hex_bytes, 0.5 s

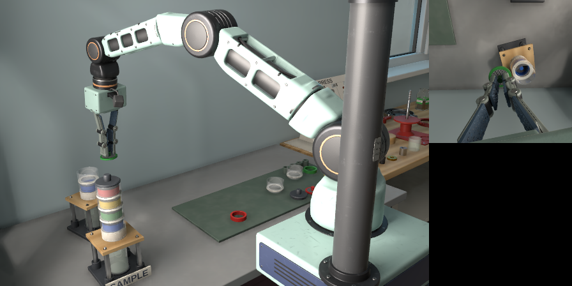R -315 418 1152, -10 99 9, -63 1 -78, 11. Base. Camera 1436, -1 34 94, 100 3 0

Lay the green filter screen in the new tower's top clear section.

6EAAAA8D08147F47FFF09800800800
